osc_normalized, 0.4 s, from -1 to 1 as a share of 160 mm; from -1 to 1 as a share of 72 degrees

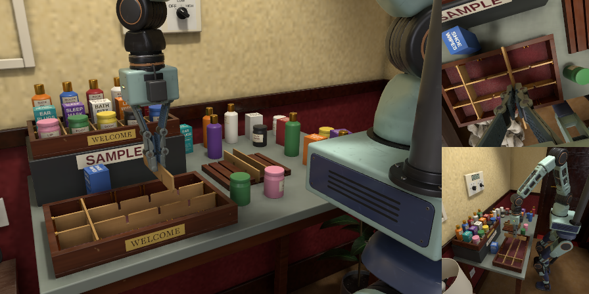R 355 324 925, 0 -1 -100, 0 -100 1, 3. Base. Camera -311 536 1192, 83 -45 -33, -48 -88 -2

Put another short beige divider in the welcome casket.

[-0.033, 0.427, -0.205, 0.000, 0.000, 0.000, 1.00, 0.000, 0.000, 0.000]
